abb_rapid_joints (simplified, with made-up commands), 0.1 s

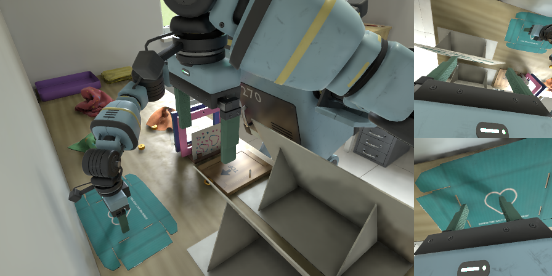R joints 103 1 -110 47 -82 71 -138, 601 -46 825, 0 -1 -100, 6 -100 1, 70. L joints 131 42 -78 91 -73 115 -126, 481 248 1213, 0 0 -100, 0 -100 0, 110. Torso joints 452. Base. Camera 671 549 1434, -46 -71 -54, -83 56 -4
T_ROB_R: MoveAbsJ [103.3,1.4,-109.8,47.1,-82.2,70.5,-137.6], v10, fine, tool0;
T_ROB_R: g_MoveTo 69.7;
T_ROB_L: MoveAbsJ [130.8,42.3,-77.7,91.1,-73.5,114.7,-125.9], v10, fine, tool0;
T_ROB_L: g_MoveTo 110.0;
Set_torso [452.3];
Set_base [0.0,0.0,0.0];

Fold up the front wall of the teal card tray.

T_ROB_R: MoveAbsJ [101.9,0.3,-109.8,44.4,-82.1,70.4,-139.1], v150, fine, tool0;
Set_base [-0.2,0.0,0.0];
